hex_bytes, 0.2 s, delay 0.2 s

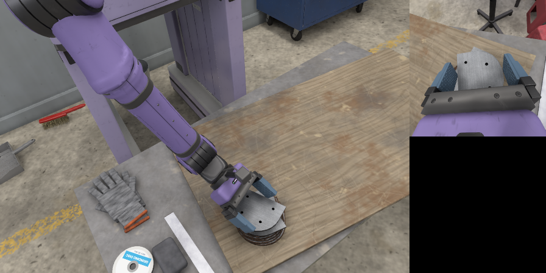R 33 637 376, 67 57 -47, -57 -1 -82, 93. Camera 715, -10 71 70, 99 14 0

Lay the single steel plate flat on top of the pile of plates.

7C880082C8008008006EB
